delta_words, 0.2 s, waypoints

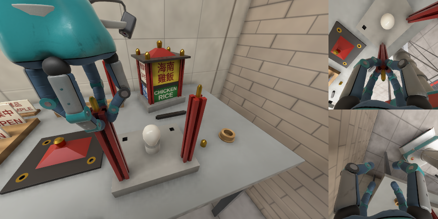R 484 176 105, 0 100 1, -100 0 7, 55, tips 0 -34 123, 34 0 123, 0 34 123, -34 0 123. L -92 98 122, 2 100 -1, 96 -1 28, 13, tips 0 13 122, 13 0 122, 0 -14 122, -13 0 122. Base. Head 15 35. Camera 306, 0 57 82, 100 0 0

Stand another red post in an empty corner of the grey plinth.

R away 1 close 1t500500500i500500500m500500500r501500500 L left 1 down 10 near 1 tipaway 0 close 13t500475482i467503474m500532476r533503474 E500500
